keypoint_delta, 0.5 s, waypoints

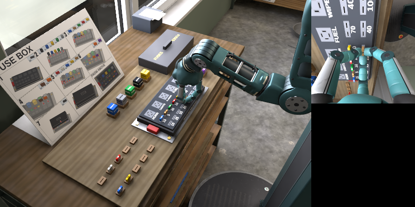R 98 692 710, -1 100 -1, 50 0 -87, 2, tips 0 -10 151, 8 4 151, -8 4 151. Base. Camera 756, -1 71 70, 100 1 0

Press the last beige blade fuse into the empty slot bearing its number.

R501509500503500496498499504t500513493i484489489m516490490 B500500500
